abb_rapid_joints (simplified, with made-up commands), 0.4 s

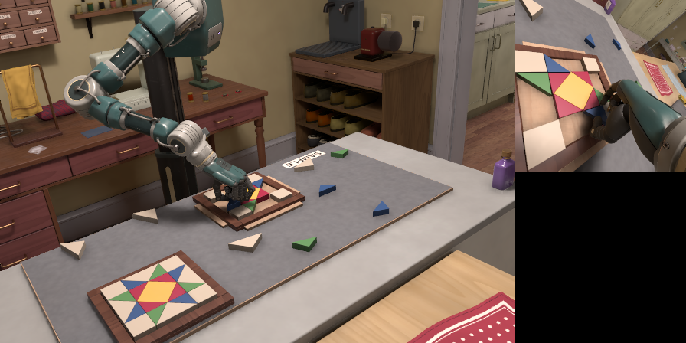R joints -53 33 33 115 60 -41 -21, 252 -414 41, 0 1 -100, 100 6 0, 15, tips 17 25 107, 17 67 108, 7 44 70, -10 40 62, -22 40 56. Torso joints 895. Base. Camera 631 -1502 664, -25 87 -42, 97 23 -9
MoveAbsJ [-52.8,33.3,32.6,114.7,59.8,-40.7,-20.9], v10, fine, tool0;
g_MoveTo 15.1;
Set_thumb [17.2,25.2,106.5];
Set_index [17.2,66.9,108.4];
Set_middle [6.7,43.6,69.6];
Set_ring [-10.2,40.5,61.7];
Set_little [-21.8,40.0,55.8];
Set_torso [894.7];
Set_base [0.0,0.0,0.0];

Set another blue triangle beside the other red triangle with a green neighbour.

MoveAbsJ [-51.7,33.4,31.7,114.2,58.9,-40.8,-20.4], v20, fine, tool0;
g_MoveTo 12.1;
Set_thumb [17.1,26.2,105.7];
Set_index [17.7,63.5,107.3];
Set_middle [6.6,43.6,69.5];
Set_ring [-10.2,40.5,61.5];
Set_little [-21.4,39.7,56.1];
